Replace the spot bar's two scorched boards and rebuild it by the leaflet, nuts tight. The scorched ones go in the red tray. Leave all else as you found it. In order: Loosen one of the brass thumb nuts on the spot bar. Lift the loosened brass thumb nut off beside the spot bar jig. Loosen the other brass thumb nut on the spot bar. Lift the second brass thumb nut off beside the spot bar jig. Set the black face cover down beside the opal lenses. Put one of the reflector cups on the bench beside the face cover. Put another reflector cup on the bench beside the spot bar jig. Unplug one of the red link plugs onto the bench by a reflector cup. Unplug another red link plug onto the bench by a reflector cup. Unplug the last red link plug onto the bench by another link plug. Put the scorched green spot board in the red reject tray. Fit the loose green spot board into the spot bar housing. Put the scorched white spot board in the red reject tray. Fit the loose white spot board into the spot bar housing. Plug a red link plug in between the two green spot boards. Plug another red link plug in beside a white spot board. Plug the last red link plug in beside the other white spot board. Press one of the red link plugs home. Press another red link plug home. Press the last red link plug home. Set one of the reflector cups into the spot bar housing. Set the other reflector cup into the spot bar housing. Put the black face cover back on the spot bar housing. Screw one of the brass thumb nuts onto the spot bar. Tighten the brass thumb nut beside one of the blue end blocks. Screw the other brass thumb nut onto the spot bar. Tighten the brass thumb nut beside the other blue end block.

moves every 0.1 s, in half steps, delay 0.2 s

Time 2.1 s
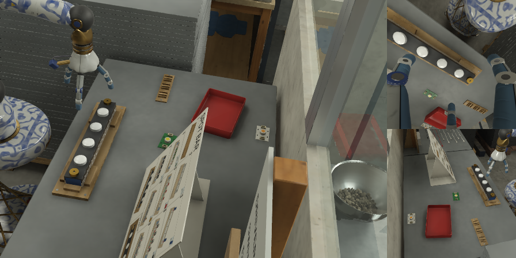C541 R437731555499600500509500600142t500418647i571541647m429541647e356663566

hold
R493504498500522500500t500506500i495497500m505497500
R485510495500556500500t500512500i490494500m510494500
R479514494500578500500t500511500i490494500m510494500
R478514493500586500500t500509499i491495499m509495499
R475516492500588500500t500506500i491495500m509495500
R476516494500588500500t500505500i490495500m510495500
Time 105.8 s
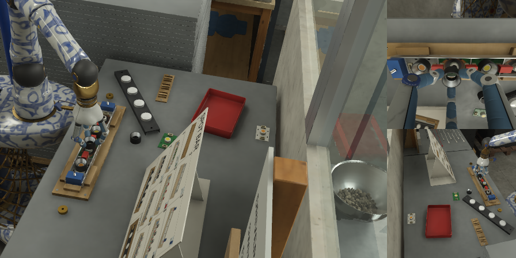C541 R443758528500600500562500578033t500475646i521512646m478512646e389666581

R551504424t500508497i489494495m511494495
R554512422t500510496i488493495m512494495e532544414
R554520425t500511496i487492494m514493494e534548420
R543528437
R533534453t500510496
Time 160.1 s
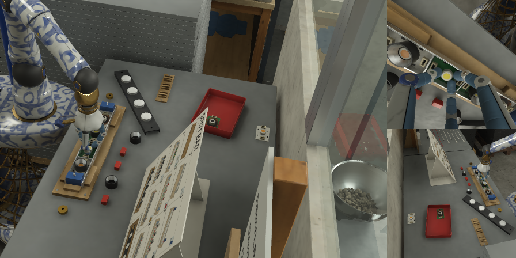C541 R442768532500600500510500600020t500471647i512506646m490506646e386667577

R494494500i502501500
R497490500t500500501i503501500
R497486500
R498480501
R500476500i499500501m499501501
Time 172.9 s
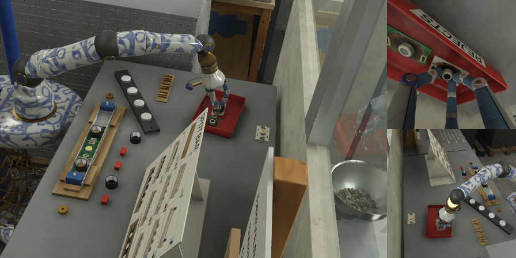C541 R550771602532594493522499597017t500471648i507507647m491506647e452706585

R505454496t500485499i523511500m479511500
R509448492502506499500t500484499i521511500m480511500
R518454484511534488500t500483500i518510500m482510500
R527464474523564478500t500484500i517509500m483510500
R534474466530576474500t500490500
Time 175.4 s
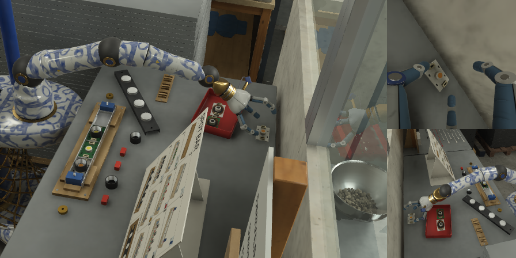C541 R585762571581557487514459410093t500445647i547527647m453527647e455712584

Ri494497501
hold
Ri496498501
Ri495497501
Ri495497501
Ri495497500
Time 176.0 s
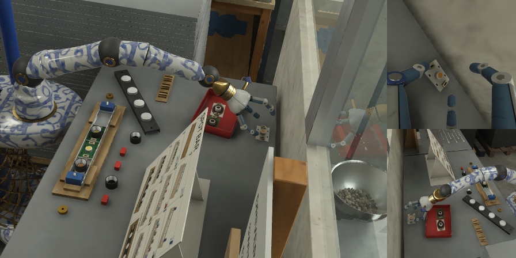C541 R585762571581557487514459410088t500445647i541524648m453527647e455712584

Ri494497500
Ri494497500
Ri494497500
Ri495497500
Ri494497500
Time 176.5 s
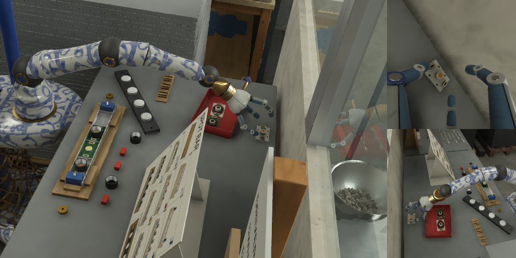C541 R585762571581557487514459410082t500445647i533519648m453527647e455712584

Ri494497500
R503500500i494496499
R507502499500502500500i494496499
R511504498i494496499
R511504498i494497499
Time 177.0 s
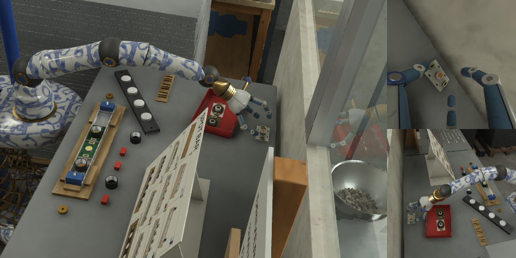C541 R585762571581557487514459410076t500445647i525515648m453527647e455712584

R510504499
R510502499499502498500i498498499
R510502499i499499500
R511504498
R513502500
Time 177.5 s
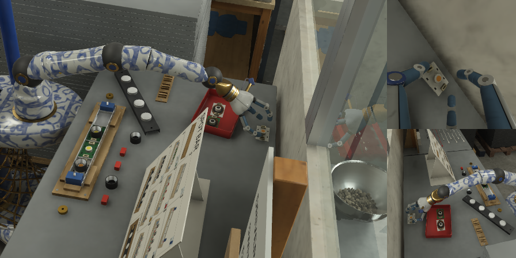C541 R588763571581558486513459410070t500445647i517510647m453527647e457717585

R511504501500502500500
R506506500
R502508499
R499510498
R500510500
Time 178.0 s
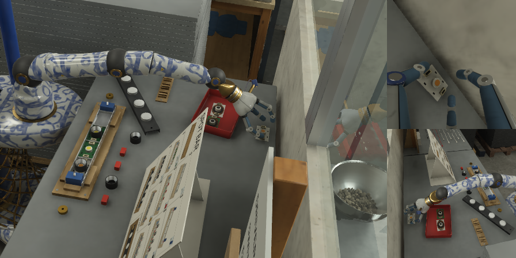C541 R591765571580557485512459410070t500445647i517510647m453527647e460724586

R500508500
R500510500
R500510500
R500512500
R500510500
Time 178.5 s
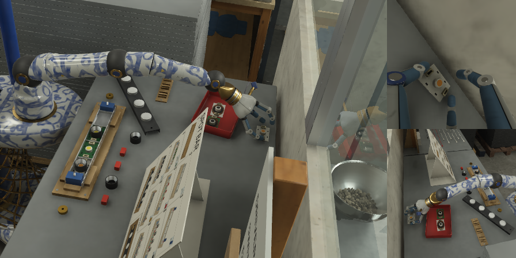C541 R591767571581557484512459410070t500445647i517510647m453527647e460724586

R500510500
R500508500
R500500500
hold
hold
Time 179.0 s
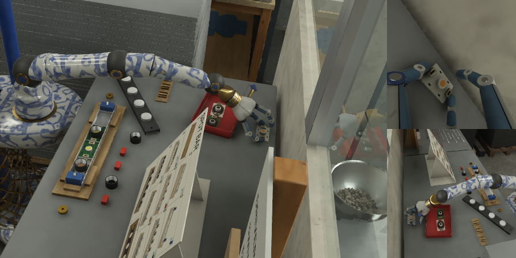C541 R591770571581557485512459409069t500446646i517510647m453527647e460725586

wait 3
R500502500t500501500i499499500m501499500
R500504500t500507500m506496500
R499506498t500512500m510494500
Rt500512500m510494500
Rt500501500i497499499m501499500
Rt500502499i493497497m505494499
Rt500506499i490494495m510490498
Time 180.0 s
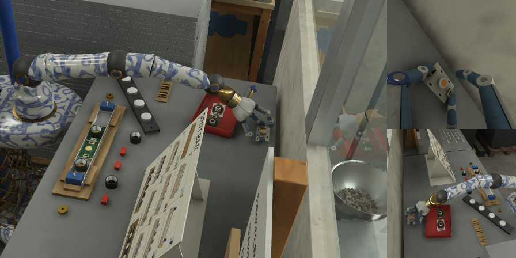C541 R591771571581557485512459409060t500453647i516509647m458526647e460725586

Rm510491498
Rt500508499i494496497m510491498
hold
R500498500t500508499i498499500m509490499
R500496500
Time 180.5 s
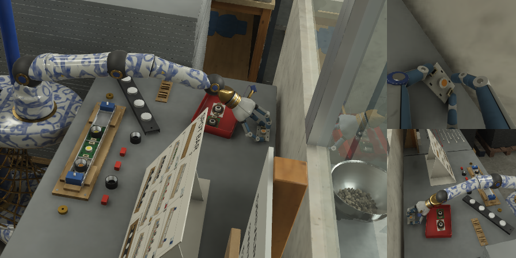C541 R591771570580557484512459410052t500453646i507503642m460526646e460725586

R500492500
R500478500m508489499
R498466501
R490462498501500502500
R478464495501500504500
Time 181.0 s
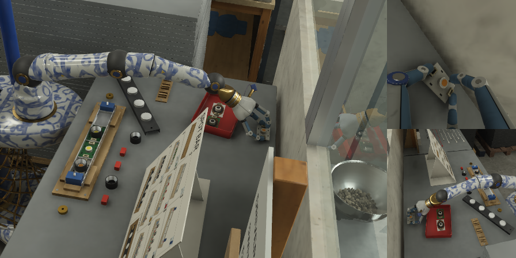C541 R591769571580557484512459410050t500453646i504502642m460526646e460724586

R459468493501500507500m507488498
R441476490502500511500
R420484487504500517500
R406490483505500522500
R399494484504500523500
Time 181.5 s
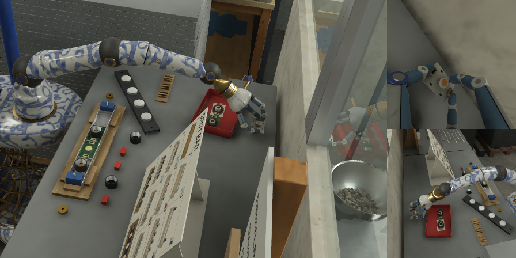C541 R585761569578560485513460409050t500453646i504502642m460526646e454710584

R396498484504500523500
R396498484505500525500
R396498481505500525500
R398498482505500525500e439456476
R398500482505500525500
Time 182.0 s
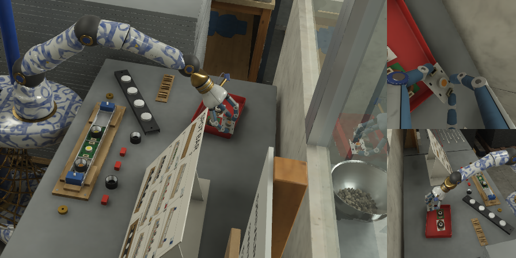C541 R559759565566574487520466408051t500453646i504502642m459525646e437690579

R401500483505498525500
R406504486505498522500
R419510485506500519500
R434518488504500517500
R458528491503500513500
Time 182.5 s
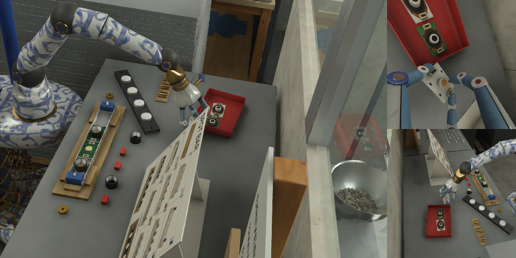C541 R528759560549587491527475407051t500453646i504502642m459525646e421679575

R476534494502500509500
R489534499
R496530501500500503500
R498522501
R496514501
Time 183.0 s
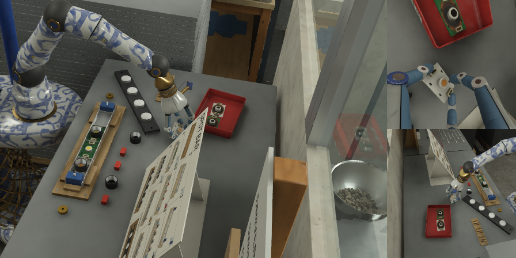C541 R518767558540591493529480406051t500453646i504502642m459525646e418677574

R493508501
R494508500
R497508500
R497508500
Rm507488499
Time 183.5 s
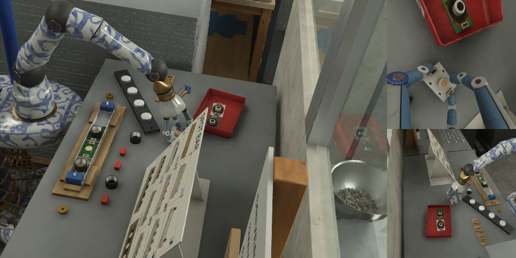C541 R516771558540591493529480406051t500453646i504502642m459525646e419678573

hold
hold
Rt500504500m504494500
Rt500499500m501500500
Ri501501500m500501500
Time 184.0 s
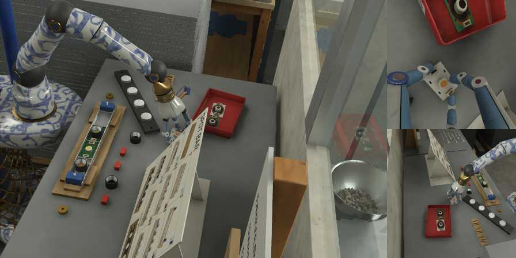C541 R516772558540591493529480406051t500453646i504502642m459525647e419678573

Rt500499500i502501500m499501500
R500500500t500498500i503502500m498501500
Rt500497500m497501500
Rt500492500i514508503m493503500
Rt500488500i525514504m489505500
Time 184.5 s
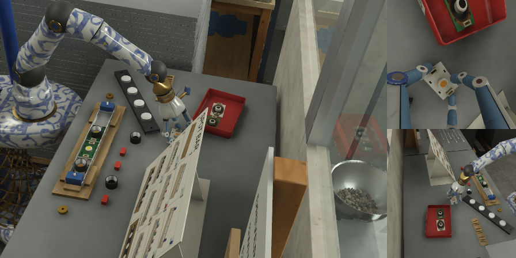C541 R516772558540591493529480406055t500451646i506503642m457527647e419678573

Rt500491500i528516504m488505500
Rt500494500i526515502m489504499
Rt500497500i520512501m491503499
Rt500499500m491502499
hold
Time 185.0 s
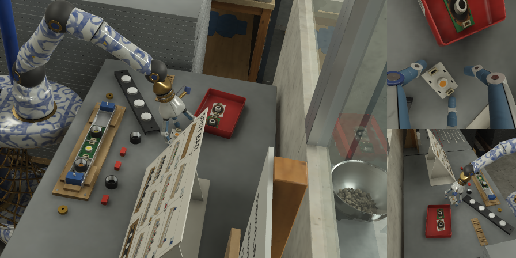C541 R516771558540591492529480406091t500439647i534519647m448532647e419678574

Rt500507500m502497500
R500502500m503496500
R500500500m504496500
R500496500m505496500
R500488500t500501500m505497500
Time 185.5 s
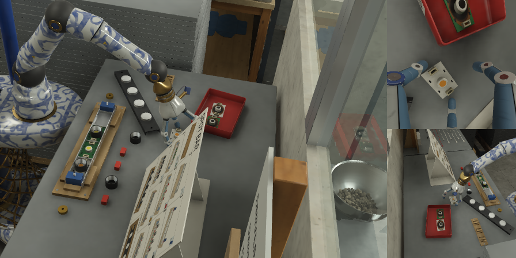C541 R516771558540591492529479407100t500443647i546527647m446532646e419678574

R500482500t500498500i499499499m502499500
R500476500t500503500i494497499m506496500
R500474500t500499500i500500499m502499500
R500476500t500501500i503502500
R500482500
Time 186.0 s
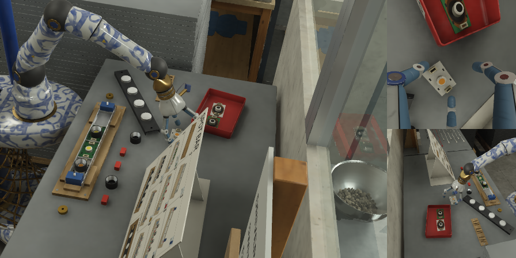C541 R516768558540591493529480406093t500445647i545526646m452528646e418677574

hold
hold
hold
R498484501t500505500i495497500m505497500
R498470501497494500500t500511500i490494500m510494500
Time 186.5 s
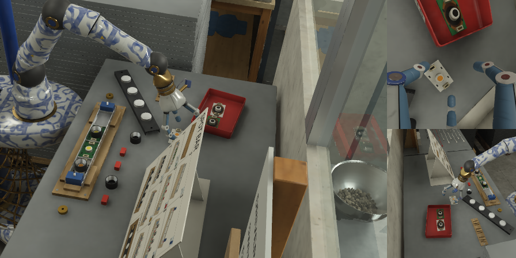C541 R516764558540591493529480406093t500445647i547527646m453527646e417676575

R497474503485464507500t500511500i489494500m511494500
R495486504473432518500t500512500i490494500m510494500e505512478
R495496504471416522500t500512500i490494500m510494500
R495500504471410522500t500512500i490494500m510494500
R495504507473410521500t500512500i490494500m510494500
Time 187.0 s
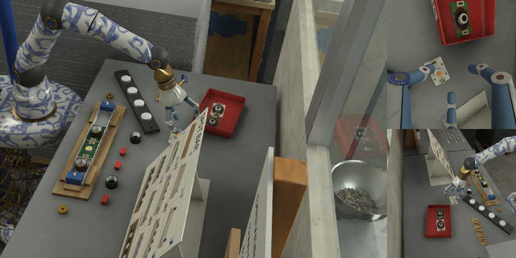C541 R515760559536593493553473420069t500458647i537521646m464521646e416676573

R495506507476408521500t500512500i490494500m510494500
R495506504480408520500t500505500i490494500m509495500
R494506502482406518500t500506500i496498500m504498500
R495508504483406517500t500501500i498499500e519528470
R498508504486406517500t500505498i496498498m504498498
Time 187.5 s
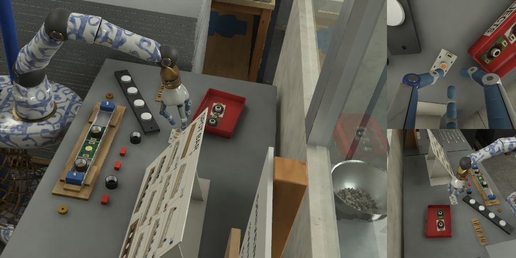C541 R514761560522597496597477496034t500476647i522513647m478513647e420682567

R498508501489406518500t500502500i498499500m502499500
R497508503492404518500t500503499i497498499m503498499
R500510503493404517500t500505499i494497498m505497498
R501512502497410515500t500499501i500500501m500500501
R500518500499430511500t500498501
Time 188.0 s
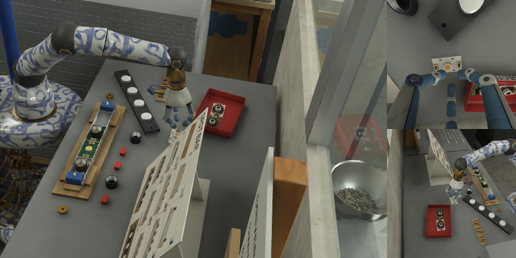C541 R512763561509600499565495576025t500480646i518510646m482511646e426690560

R498522501500456506500e514524483
R498514501500480503500e506514489
R500506500
hold
R500500500500500500500
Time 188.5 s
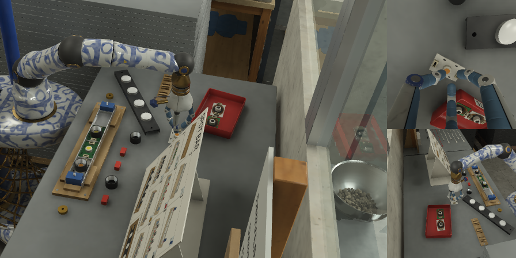C541 R512767561500600500517500599025t500479647i518510647m482510647e431697556

hold
Rt500497499i498499500m502499500
hold
Rt500496499
Rt500495500i498499500m502499500
Rt500494501i498499500m502499500
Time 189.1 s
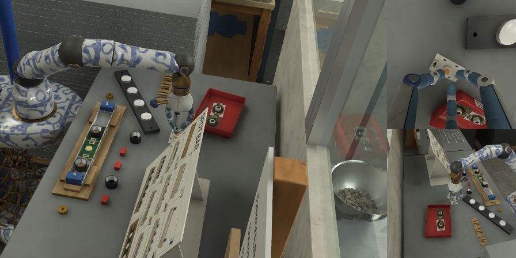C541 R512767561500600500516500599025t500477646i516510647m484510647e431697556

Rt500495501i498499500m502499500
Ri497498500m502498500
Rm503498500
hold
hold
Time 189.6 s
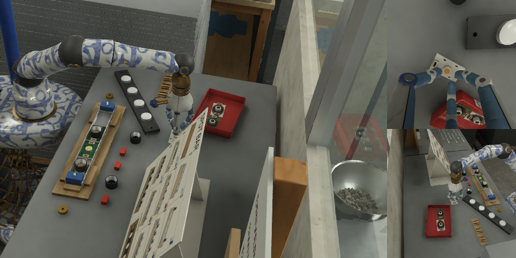C541 R512767561500600500516500599025t500470647i513508647m486508647e431697556

hold
R502500499
R503504497
R504508499
R503510500
R500510500
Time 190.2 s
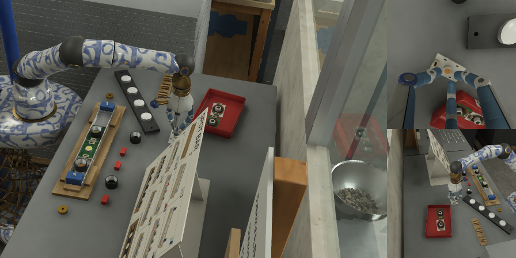C541 R512768561500600500517500599023t500470647i512507647m488507647e431697556

R499508498
R499508498
R500510500
R500510500
R500510500
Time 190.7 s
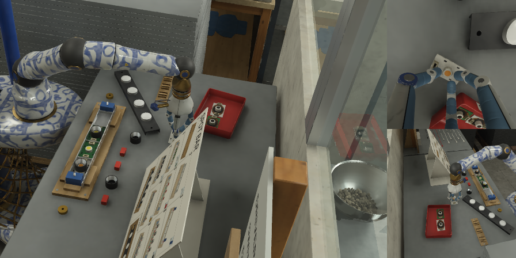C541 R513770561500600500516500599023t500470647i512507647m488507647e432698556

R500508500
R498508501
R498510501
R500510500
hold
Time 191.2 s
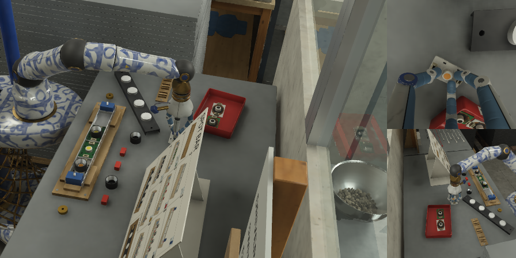C541 R512773561500600500516500599023t500470647i512507647m488507647e432699555

R500500500
hold
Rm500501500
Rt500501500
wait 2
Ri496497500m504497500
hold
Ri495497500m504497500
Ri495498500m505497500
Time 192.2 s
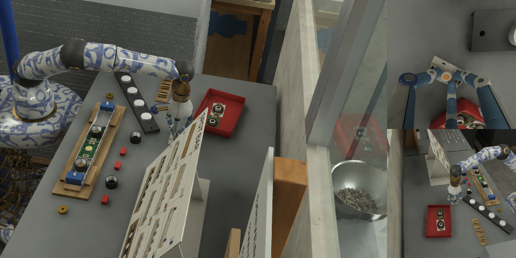C541 R512774561500600500517500599021t500470647i511506647m489507647e432699555

Ri499500500m505497500
R502500499t500504499i496498498m504498498
Rt500508498i492496495m507496495
Rt500509497i489494493m508495493
hold
